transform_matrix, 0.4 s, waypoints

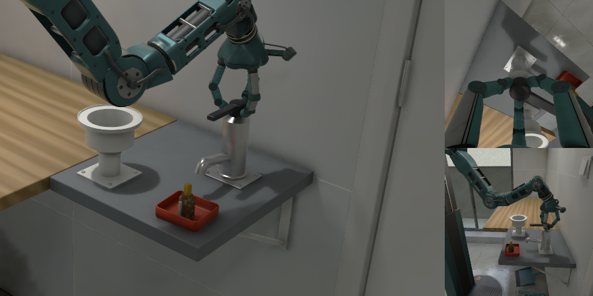R 586 9 1035, 1 0 -100, -96 -28 -1, 29, tips 0 -20 151, 21 12 151, -21 12 151. Base. Camera -416 -964 1606, 64 64 -43, 73 -68 8
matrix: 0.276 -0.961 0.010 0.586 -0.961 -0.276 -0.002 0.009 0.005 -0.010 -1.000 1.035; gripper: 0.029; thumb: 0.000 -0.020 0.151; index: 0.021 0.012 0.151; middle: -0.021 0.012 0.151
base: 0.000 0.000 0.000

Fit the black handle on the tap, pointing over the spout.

matrix: 0.276 -0.961 -0.003 0.586 -0.961 -0.276 -0.003 0.009 0.002 0.004 -1.000 1.021; gripper: 0.014; thumb: 0.000 0.010 0.132; index: -0.017 -0.010 0.121; middle: 0.017 -0.009 0.122
base: 0.000 0.000 -0.001
